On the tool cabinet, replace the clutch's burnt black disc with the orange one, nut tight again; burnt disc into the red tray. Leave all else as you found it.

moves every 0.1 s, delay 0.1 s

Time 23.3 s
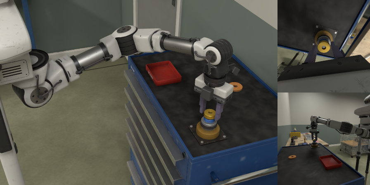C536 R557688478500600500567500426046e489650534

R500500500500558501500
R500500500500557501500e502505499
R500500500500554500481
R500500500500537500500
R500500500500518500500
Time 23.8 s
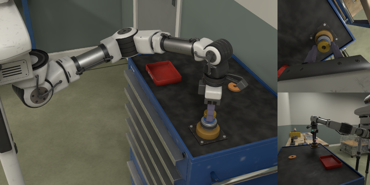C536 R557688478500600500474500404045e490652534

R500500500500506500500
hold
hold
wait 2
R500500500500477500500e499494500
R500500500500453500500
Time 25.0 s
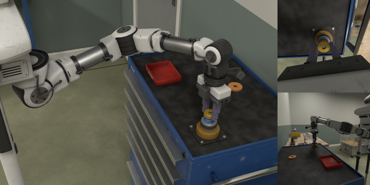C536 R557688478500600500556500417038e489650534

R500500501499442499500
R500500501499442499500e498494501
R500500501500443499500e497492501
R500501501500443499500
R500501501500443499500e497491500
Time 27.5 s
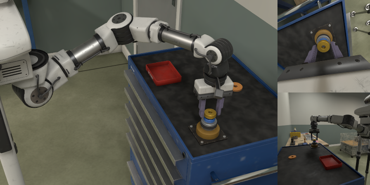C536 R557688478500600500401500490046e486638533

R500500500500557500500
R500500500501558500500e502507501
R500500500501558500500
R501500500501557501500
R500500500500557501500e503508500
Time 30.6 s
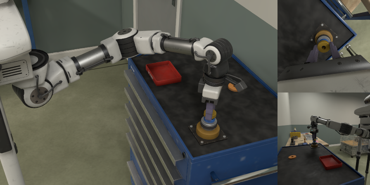C536 R558688478500600500465500406037e490652534

R500500500500453500500
R500500501500443500500e499495500
R500500500500443499500e498494501
R500500500500443499500e497492501
R500500500499442500500
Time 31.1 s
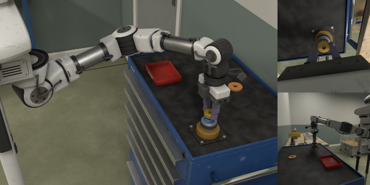C536 R558688478500600500547500412037e490650534

R500500501499442500500e499495500
R500500501499443499500
R500501501500443499500e497492501
R500501501500442499500
R500501501500442499500e497493501
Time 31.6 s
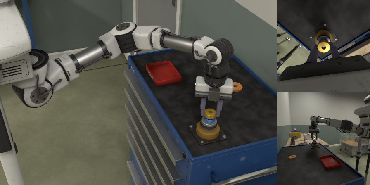C536 R558687478500600500600500496037e489647534

R500501501500443499500
R500500501500443499500e496491501
R499500501500442499500
R499500501500442499500e496488500
R499500501501443499500
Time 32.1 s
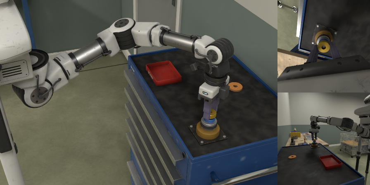C536 R558687478499600500553501585037e488643534

R499499501501443499500
R499499501501442499500e496489499
R499499501501442499500
R499499501500443500500
R499498501499443500500e500499500
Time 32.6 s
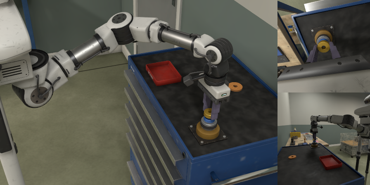C536 R558687478501600500453500588037e486638533

R499498501500443500500
R499499501500443500500
R500499501500443500500e500500500
R500499501500442500500
R499499501500446500500
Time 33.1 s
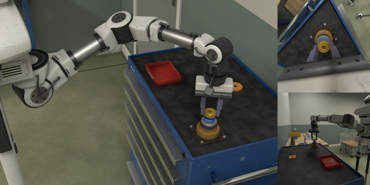C536 R558687478500600500400500504037e486637533

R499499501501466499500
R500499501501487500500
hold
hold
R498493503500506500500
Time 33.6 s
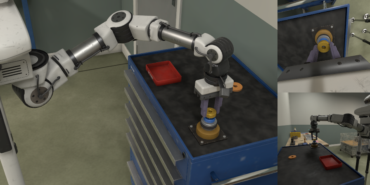C536 R558686478500600500407500463037e486636532

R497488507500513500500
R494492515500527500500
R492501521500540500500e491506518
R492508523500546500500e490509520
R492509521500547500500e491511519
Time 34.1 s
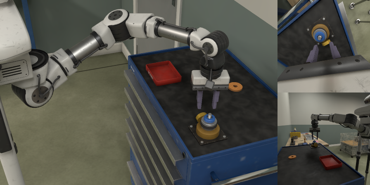C536 R555684485500600500400500507034e483637537

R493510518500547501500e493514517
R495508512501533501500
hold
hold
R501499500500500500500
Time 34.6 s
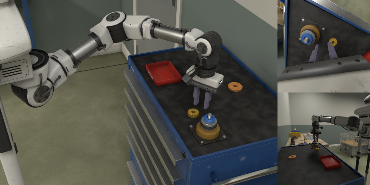C536 R552688491500600500419500558027e480642544

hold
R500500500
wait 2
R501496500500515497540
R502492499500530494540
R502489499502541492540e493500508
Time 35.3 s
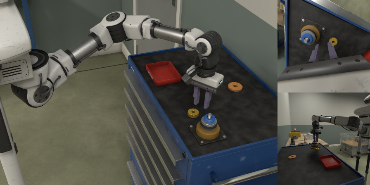C536 R553687491502600500424501564027e480642545

R502488499503547490540e492499509
R502488498505549490531e491501510
R502489498507549490500e492503510
R502490498510549489500e493504509
R502490497511549489500e492503509
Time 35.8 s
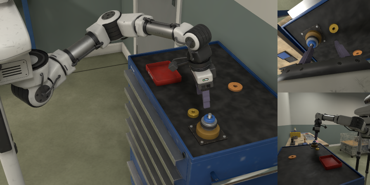C536 R554682491519598499496502600070e476643549

R501491496513548489500e492502508
R501492495514548489500e492501508
R500494494517547489500e493501507
R500495493518546489500e493502507
R500497492520545488500e493502507
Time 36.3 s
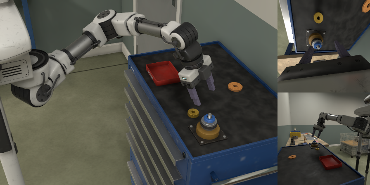C536 R554677489537593498572473564070e472644554

R499500492521545488500e493502507
R499501492523544488500e493501506
R499503493525543488500e493500505
R499504493527542488500e492497505
R499504492528541488500
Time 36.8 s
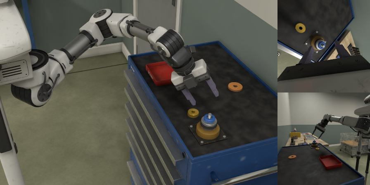C536 R554677485554584496582446479070e468645557

R499504493529539488500
R499505493531538487500
R499506493532537487500e492489501
R499507493533535487500e491486501
R499507493530530489500e495491500
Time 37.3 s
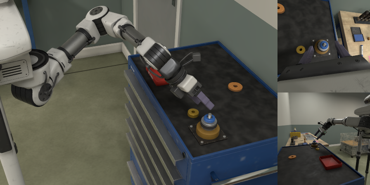C536 R554679481569572495528467410070e464642559

R499506494524524491500e501507501
R500504496514513495500e503512503
hold
hold
R499499500500500500500
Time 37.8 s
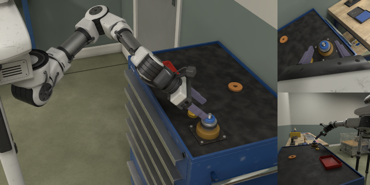C536 R554682478576564495493500400070e463642560

hold
R501501500
R504506500
R508512500
R511518500
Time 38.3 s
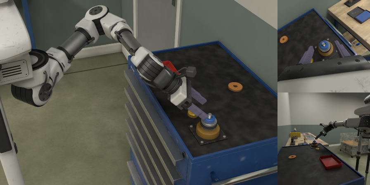C536 R554683478576564495493500400070e464643560

R512521500
R511519500
R509514500
R505508500
hold
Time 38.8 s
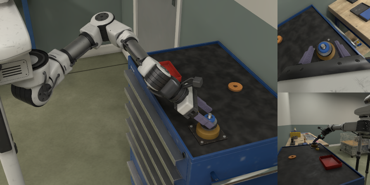C536 R560692478576564495493500400070e468649559

hold
hold
R500500500500500500460
R500500500500500500460
R500500500500500500460
hold
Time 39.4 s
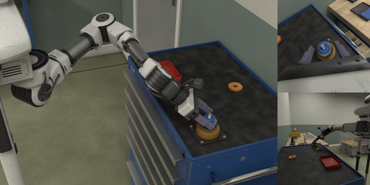C536 R560693478576564495493500400062e468649558

R500500500500500500460
R499500500500500500490
R500495500500500500490
R500487500500500500490
R500479500
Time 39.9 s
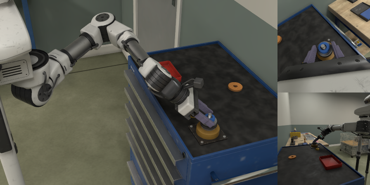C536 R561692478576565495493500400050e468649558

R500473501
R503477509500499500500
R509487523500497500500
R515501537500495500500
R519515547500492500500
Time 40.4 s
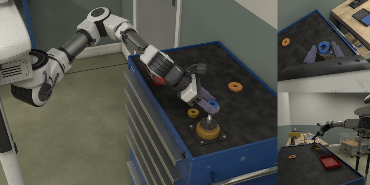C536 R563682485576565497495500400050e465644559

R519526548500491499500e491516511
R517533545500491499500e494519509
R513535535500492500500e497520507
R509534524500494500500e500518504
R505527513500497500500
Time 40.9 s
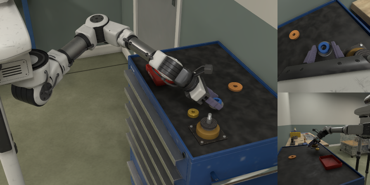C536 R572698507576565508510500401050e461653564

R502519505
R500511501500499500500
hold
hold
hold
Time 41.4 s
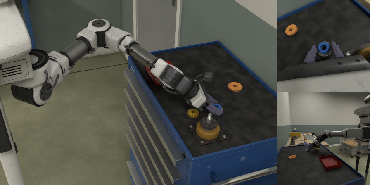C536 R572705509576565510513500401050e462658565

R500500500500500500512
hold
hold
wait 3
R500496500
R500488500
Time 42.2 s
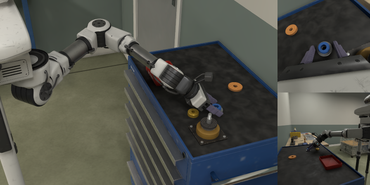C536 R572705509576565510513500401062e462658565

R499480498
R497474493500501500500
R493470483500504500500
R489467472500506501500
R485468461500507501514
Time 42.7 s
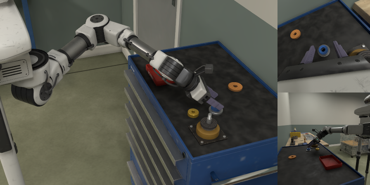C536 R571694506576565508510500401062e461652564

R483472454500508501500
R482485454500508501500e510485488
R483503457500507501500
R486518467500506501500
R493525482500504501500
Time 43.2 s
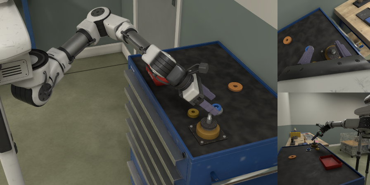C536 R562684483575566498497500400076e466644559

R498524493
R499520498500501500500
R499513500
hold
hold
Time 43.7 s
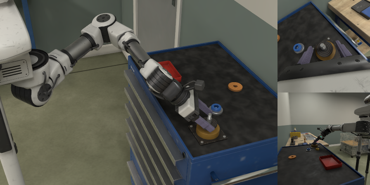C536 R560695479575566495493501400076e469650558

hold
R500500500499500500460
R500500500499500500460
R500500500500500500460
R500500500500500500460
R500500500500500500460
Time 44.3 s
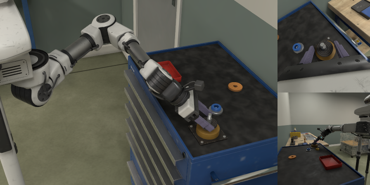C536 R560695479575566495493500400059e468650558

R500500500500500500490
R500496500500500500490
R501488500500500500490
R501479500
R500473500
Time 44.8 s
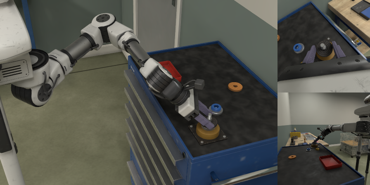C536 R560693479575566495493500400054e468649558

R499472505501499500500
R495475513501498500500
R489482527500495500500e477488512
R482491542500492500500e466493520
R478499552500489500500e460497523
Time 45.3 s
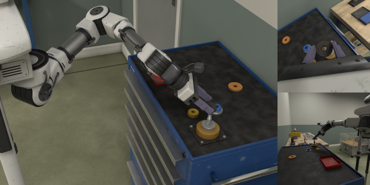C536 R558680484575567498496500400054e462642560

R476504556500488500500
R476506557500487500500
R476508557500486500500
R476510557500485500500
R475510557500484500500e460503511
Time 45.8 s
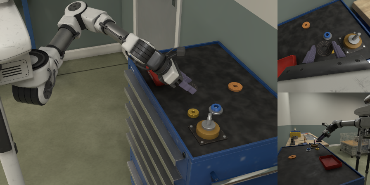C536 R545682513574566514518500402054e440643572

R475511556500485500500e459502509
R475511556500485500500
R476512556500486500500
R476512556500486501500
R476511553500488501500
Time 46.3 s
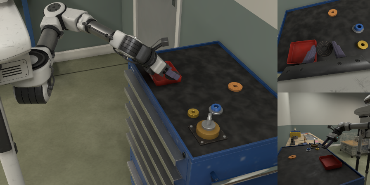C536 R532688544567566533544499410054e419647577

R478510548501490500500
R483509538501493500500
R488507527500495500500
R493504516
R497501506500499500500
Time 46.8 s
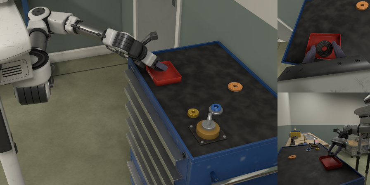C536 R522693566561566544558500419054e403651577

R500500501
hold
hold
R504506501e505499500
R508514503
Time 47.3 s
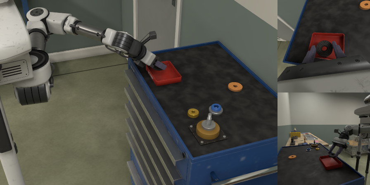C536 R521694568560566544559500419054e402651577

R512519505
R512521505500501500500
R508517503
R504512501
R501507500
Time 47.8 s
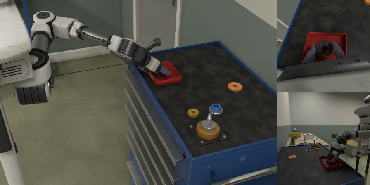C536 R526702570561566544558500419054e407656578

hold
hold
hold
R500500500500500500513
hold
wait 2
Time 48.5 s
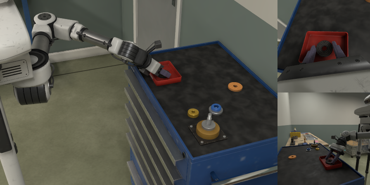C536 R526704570561566544558500419054e407657579

hold
hold
R500495500
R500488499
R506482496500501500500
R518480489500503499500
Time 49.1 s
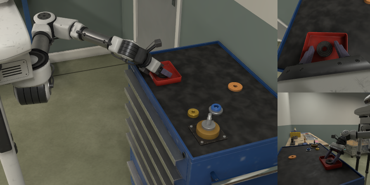C536 R526702570561566544558500419067e407656578

R532482483501505499500
R545487479501506499500
R552492478501507499509
R555496479501508498500
R555498480501509498500
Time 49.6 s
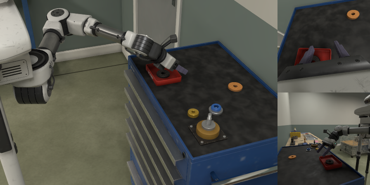C536 R545694561565565539551500414067e424653577

R555500480501509498500
R555501480501509498500
R555502481501508498500e545506484
R552502483500507498500e540503483
R547502484500506498500e538506482
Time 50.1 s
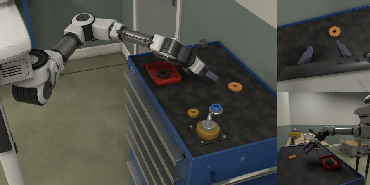C536 R574694551572563529537500407076e449655571

R537502488501505499500e529507485
R526502492501503499500e521504488
R515501496
hold
R501500500500501500500
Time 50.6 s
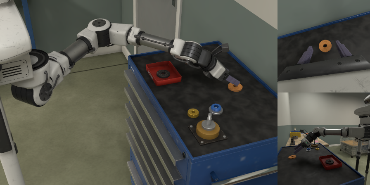C536 R591695545575561524530500405076e463657564

hold
hold
hold
R503506501
R507513503
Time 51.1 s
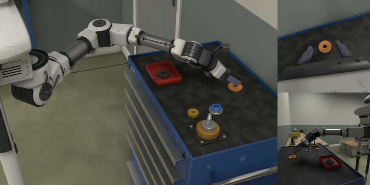C536 R592695545575561524530500404076e463657564

R510519504
R511521504
R510518504
R507514503
R504507502
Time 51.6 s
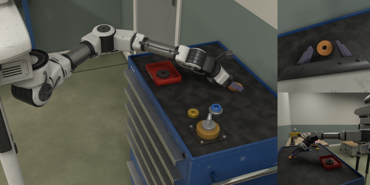C536 R596703547575562523530500404076e466663562

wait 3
R500500500500500500460
R500500500500500500460
R500500500500500500460
hold
hold
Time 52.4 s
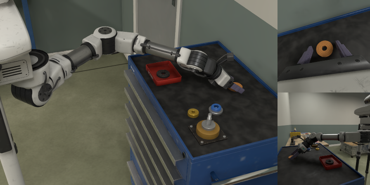C536 R597705547575561524530500404076e467664562

R500500500500500500460
R500500500500500500460
R500500500500500500490
R499495498500500500490
R497487496500501500490
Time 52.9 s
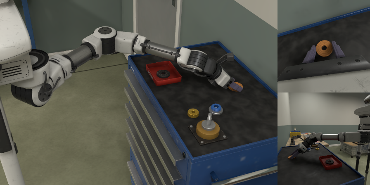C536 R597705547575561524530500404053e467664562

R492479486500502500500
R485474473500504500500
R479472460500506500500
R474473452500508500500e491479503
R472475448499508500500
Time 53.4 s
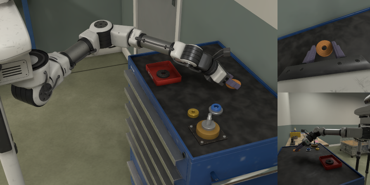C536 R590693534577561518523500403053e464658563

R471478447499509500500
R470481445500510500500
R470483445500510501500
R470485444500509501500e502485495
R470487444500509500500e504485493
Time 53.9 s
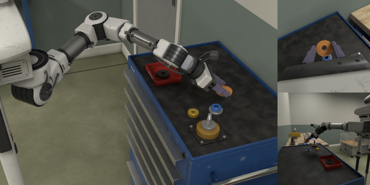C536 R575682505579561505506500400053e461650563

R470492446500508500500e507489492
R472497450499507500500e509492491
R478504461500506500500e510498492
R487510476e508503495
R494510489500502501500
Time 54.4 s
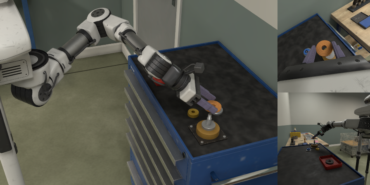C536 R561681480579561495493501400053e465645559

R498506496
hold
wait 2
R500501501
R500503501
R499505501
